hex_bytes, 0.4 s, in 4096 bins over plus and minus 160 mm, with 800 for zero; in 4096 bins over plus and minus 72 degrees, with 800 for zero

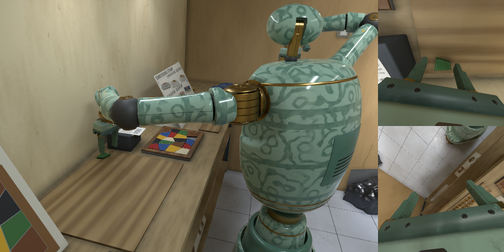R 476 274 1291, 0 100 0, -77 0 -64, 110. L -299 529 968, -7 100 3, -50 -1 -87, 59. Base. Camera 585, 2 40 92, 100 -4 0

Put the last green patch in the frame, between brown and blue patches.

8008008008008008000006D58728687FF7F3783764800800800
